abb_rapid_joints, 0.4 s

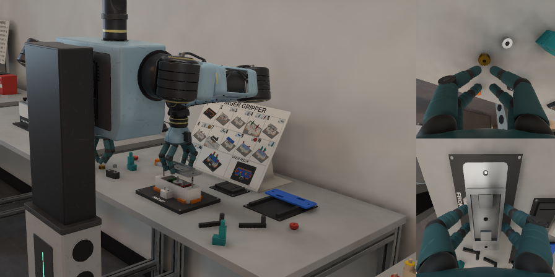R joints 84 1 -105 97 -98 75 -83, 332 82 927, 0 0 -100, 100 1 0, 52, tips 19 -34 130, 19 35 131, -19 35 131, -19 -34 131. L joints 83 96 -117 103 -89 66 -55, 279 478 863, -18 -11 -98, 51 -86 1, 13, tips 18 14 131, 19 -15 131, -19 -14 131, -19 15 132. Torso joints 771. Base. Camera -663 -1141 1422, 66 71 -25, 74 -67 4
T_ROB_R: MoveAbsJ [84.3,1.2,-105.3,97.3,-97.9,75.5,-82.9], vmax, fine, tool0;
T_ROB_R: g_MoveTo 52.4;
T_ROB_R: Set_thumb [18.8,-34.0,130.4];
T_ROB_R: Set_index [18.6,34.7,131.1];
T_ROB_R: Set_middle [-18.6,34.7,131.0];
T_ROB_R: Set_ring [-18.6,-34.1,130.8];
T_ROB_L: MoveAbsJ [83.0,96.4,-117.0,103.0,-89.1,66.5,-54.9], vmax, fine, tool0;
T_ROB_L: g_MoveTo 12.9;
T_ROB_L: Set_thumb [18.4,14.4,131.4];
T_ROB_L: Set_index [18.6,-14.6,131.1];
T_ROB_L: Set_middle [-18.6,-14.4,131.2];
T_ROB_L: Set_ring [-18.6,15.0,131.6];
Set_torso [770.5];
Set_base [0.0,0.0,0.0];

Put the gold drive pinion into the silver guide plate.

T_ROB_R: MoveAbsJ [83.6,0.8,-105.9,96.5,-98.5,74.9,-82.9], vmax, fine, tool0;
T_ROB_R: g_MoveTo 37.2;
T_ROB_R: Set_thumb [18.8,-22.6,128.5];
T_ROB_R: Set_index [18.6,15.2,127.1];
T_ROB_R: Set_middle [-18.6,15.2,127.0];
T_ROB_R: Set_ring [-18.6,-16.1,127.0];
T_ROB_L: Set_middle [-18.6,-14.3,131.2];
T_ROB_L: Set_ring [-18.6,14.9,131.6];
Set_base [-0.2,0.1,0.0];
